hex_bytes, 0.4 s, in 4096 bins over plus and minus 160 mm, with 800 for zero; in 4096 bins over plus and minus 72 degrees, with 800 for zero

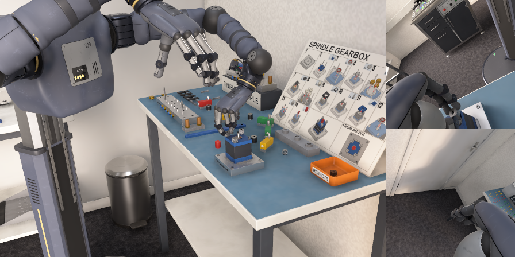R -25 192 730, 0 100 0, 87 0 -49, 96, tips 15 -12 123, 21 106 124, 4 106 125, -13 107 122, -28 104 102. L 78 468 1102, 0 100 0, 86 0 50, 6, tips 16 -36 124, 24 -57 125, 6 -57 125, -10 -42 56, -22 -41 51. Base. Camera 575, -2 38 92, 100 5 0

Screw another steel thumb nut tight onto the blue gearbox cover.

8008008008008008000008008008008008008008008008008008008008008008007F67EF8028007F4D3DFFF7F28068048008008008008008008067ED7EC800800800800800800
